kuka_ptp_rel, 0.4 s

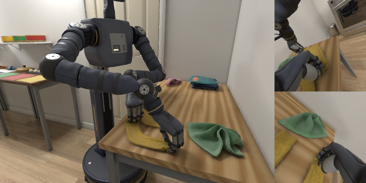R joints 61 46 -79 84 55 -48 31, 619 -231 814, -6 -1 -100, 96 27 -6, 0, tips 16 48 119, 21 59 124, 4 57 123, -13 58 122, -28 60 109. L joints 39 0 -80 97 7 -73 50, 392 -195 812, 8 -8 -99, -77 63 -11, 0, tips 15 -50 118, 21 -55 123, 4 -57 123, -12 -58 122, -28 -59 109. Torso joints 698. Base. Camera 839 -647 1172, -63 71 -32, 75 66 -2

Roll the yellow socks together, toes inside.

R: PTP_REL {A1 -0.23, A2 0.48, A3 0.04, A4 0.81, A5 -0.35, A6 -0.07, A7 0.44}
R: SET_thumb({thumb_x 0.8, thumb_y 2.3, thumb_z -1.5})
R: SET_index({index_x -0.2, index_y -2.4, index_z -0.7})
R: SET_middle({middle_x 0.5, middle_y -3.4, middle_z -1.1})
R: SET_ring({ring_x 0.0, ring_y -2.7, ring_z 0.0})
R: SET_little({little_x -0.2, little_y -2.7, little_z 0.0})
L: PTP_REL {A1 0.23, A2 -0.29, A3 0.20, A4 -0.37, A5 0.26, A6 0.02, A7 -0.19}
L: SET_thumb({thumb_x 0.5, thumb_y -4.8, thumb_z -2.0})
L: SET_index({index_x -0.4, index_y 4.9, index_z -0.3})
L: SET_middle({middle_x 0.8, middle_y 3.3, middle_z 0.5})
L: SET_ring({ring_x 0.0, ring_y 2.6, ring_z 0.1})
L: SET_little({little_x -0.2, little_y 2.8, little_z 0.0})
